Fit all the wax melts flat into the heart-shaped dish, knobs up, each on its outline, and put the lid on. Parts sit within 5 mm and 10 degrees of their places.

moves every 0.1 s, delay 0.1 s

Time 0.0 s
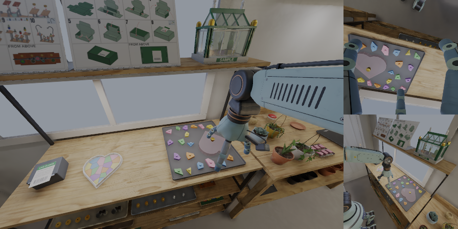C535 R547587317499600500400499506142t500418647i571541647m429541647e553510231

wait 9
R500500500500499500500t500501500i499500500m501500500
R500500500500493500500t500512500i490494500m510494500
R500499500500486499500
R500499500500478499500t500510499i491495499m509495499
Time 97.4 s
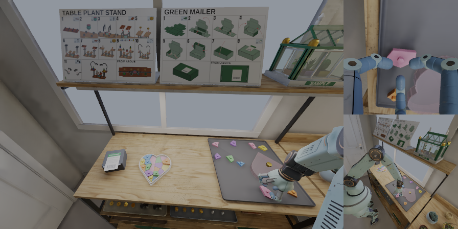C535 R629668316500600500538500593032t500476633i521512632m479512632e592535279

R499503499t500506500i496498500m504498500
R499508499
R500512500t500505500i496498500m504498500
R500513500t500503500i496498500m504498500
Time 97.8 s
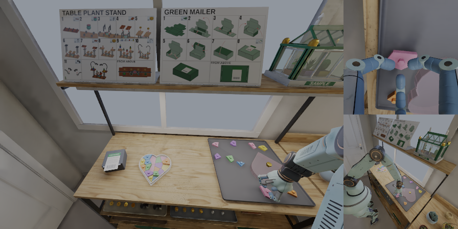C535 R629671315500600500538500593023t500482633i518510632m482510632e594536280

R500512500t500503500i496498500m504498500
R500510500t500503500i496498500m504498500
Rt500504500i496497500m504498500
Rt500504500i496497500m504498500
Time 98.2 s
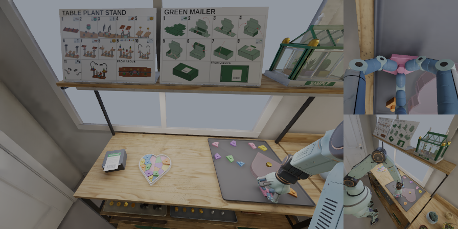C535 R629675316500600500538500593014t500485632i513508632m487507632e595538282

Rt500504500i496498500m504498500
Rt500498500i501500500m502499500
Rt500501499i497498498m503498498
Rt500504497i494496496m506497496
Rt500507496i491495494m508496494
hold
Rm507496495
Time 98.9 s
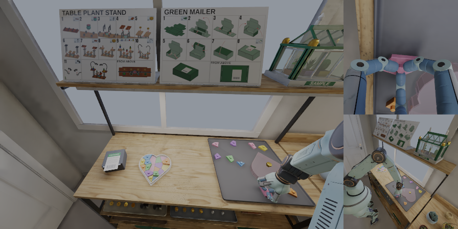C535 R629675315500600500538500593009t500488632i511507632m490506632e595539282

R500496500t500505497
R499490500
R494477501500497500500
R487467504500493500500
R473467508500486500500
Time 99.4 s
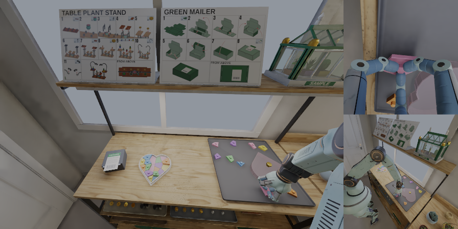C535 R627668316500600500534500594009t500487632i511507631m490506632e590533278

R459475512500478500500
R446486517500471500500
R439495519499467501500
R435500520499465501500
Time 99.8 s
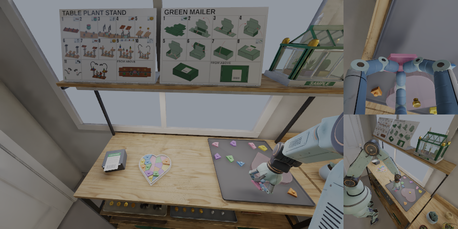C535 R607659322501600500499500600008t500487632i510507631m490506632e576526277

R435501520500465501500
R435500520500465501500
R434500520500464501500
R434500520500464501500i494495495m506495495
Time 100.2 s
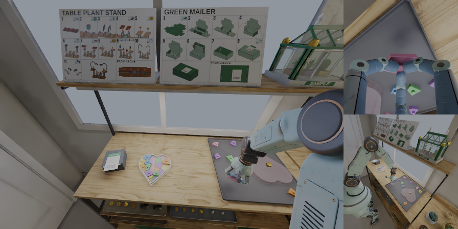C535 R579659330501600500448501585008t500487632i511507631m490506632e563526281

R434500520500464501500
R434501521500464501500
R434501521500465501500
R433500521500464501500
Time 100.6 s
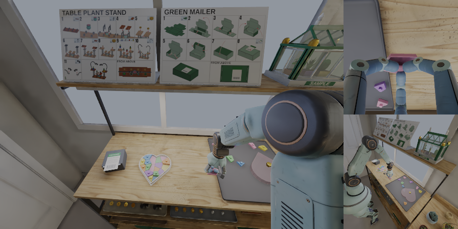C535 R550659339501600500411501546008t500487632i511506631m490506631e550528285

R434500521500464501500
R434500521500464501500
R435501520500465501500
R433501521500464501500
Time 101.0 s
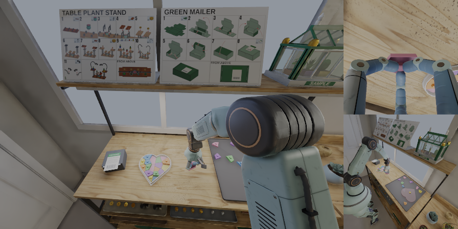C535 R520658347501600500400501493008t500487632i511506631m490506631e536534290

R435500520500465501500
R435500520500465501500
R435501520500465501500
R438505520500467501500
